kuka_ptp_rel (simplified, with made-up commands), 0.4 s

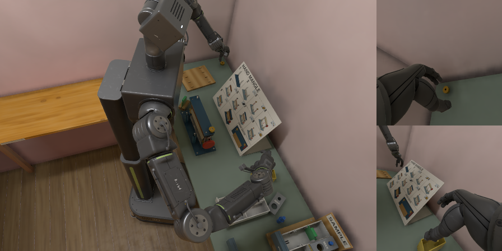R joints 52 56 -71 101 111 -36 -33, 479 -121 1095, -10 42 -90, 56 77 30, 67, tips 13 0 105, 20 79 106, 5 79 106, -8 34 55, -18 33 50. L joints 4 94 -59 93 19 -33 119, 322 628 978, 2 4 -100, -56 -83 -5, 46, tips 13 -10 105, 20 -69 105, 5 -69 105, -8 -34 55, -18 -33 50. Torso joints 928. Base. Camera 206 -616 2050, -3 55 -83, 99 11 3

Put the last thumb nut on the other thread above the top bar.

R: PTP_REL {A1 -0.23, A2 0.54, A3 0.12, A4 0.59, A5 0.15, A6 0.19, A7 -0.16}
R: GRIP(67.1)
L: PTP_REL {A1 -0.10, A2 0.56, A3 -0.36, A4 0.78, A5 -0.80, A6 -0.17, A7 1.23}
SET_base({forward 0.6, left 0.4, turn_left 0.01})
